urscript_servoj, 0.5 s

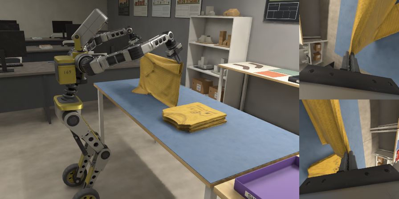R joints 115 38 -99 58 -87 75 -69, 651 -308 340, 53 0 -85, 85 0 53, 4. L joints 115 38 -98 58 -88 76 -70, 652 309 341, 54 0 -84, -84 0 -54, 4. Torso joints 378. Base. Camera -357 -1731 646, 45 83 -32, 88 -47 3
servoj([2.0116, 0.6591, -1.7342, 1.0179, -1.5257, 1.3156, -1.2106]) # right
rq_move(247) # right
servoj([2.0027, 0.6631, -1.7154, 1.0207, -1.5422, 1.3179, -1.2141]) # left
rq_move(246) # left
set_torso([0.378])
set_base([0.000, 0.000, 0.0000])

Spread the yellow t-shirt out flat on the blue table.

servoj([1.8915, 0.5126, -1.7142, 0.7306, -1.5257, 1.1947, -1.3455]) # right
rq_move(254) # right
servoj([1.8820, 0.5194, -1.6933, 0.7353, -1.5413, 1.1859, -1.3497]) # left
rq_move(251) # left
set_base([0.000, 0.000, 0.0001])
